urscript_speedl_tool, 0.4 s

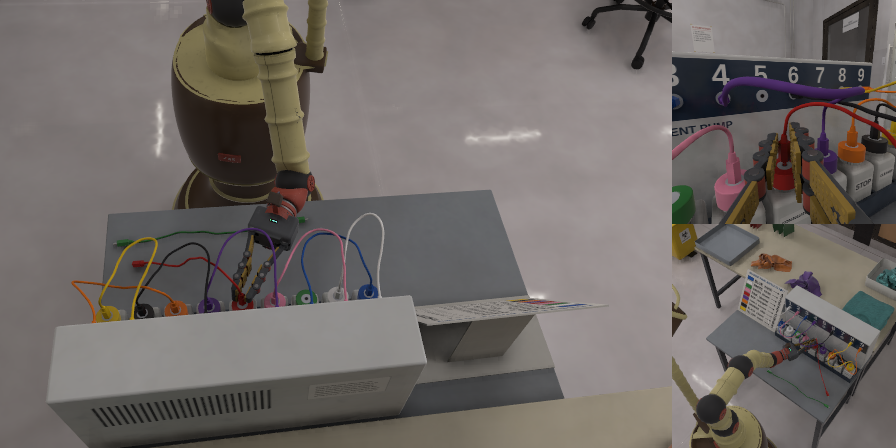R -90 1029 550, -30 -1 -95, -95 -2 30, 14. Base. Camera 1904, 7 82 57, 100 -8 0

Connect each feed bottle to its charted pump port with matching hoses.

speedl(in_tool([-0.009, 0.002, -0.002, 0.00, 0.00, 0.00]), a=5)
rq_move(255)
set_base([0.000, 0.000, 0.000])
